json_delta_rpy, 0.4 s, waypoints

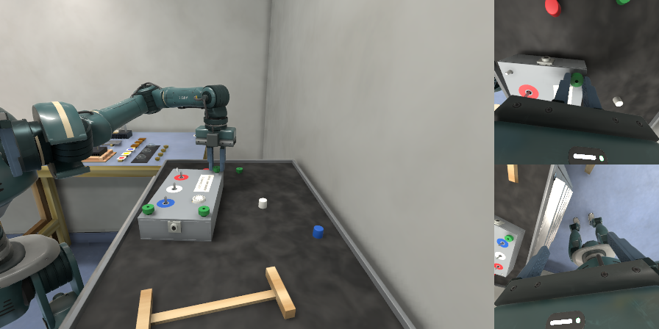R 284 51 1300, 0 0 -100, 0 -100 0, 110. L 206 557 1161, 0 1 -100, 80 60 1, 23. Base. Camera 778 105 1457, -65 66 -37, 70 71 3

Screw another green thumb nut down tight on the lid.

{"right": {"position": {"x": -0.3, "y": 0.3, "z": 0.1}}, "left": {"position": {"x": -0.3, "y": 0.5, "z": 0.1}, "rotation": {"roll": 0.2, "pitch": 0.3, "yaw": -8.7}, "grip": 0.11}, "base": {"forward": 0.1, "left": 0.1, "turn_left": 0.0}}
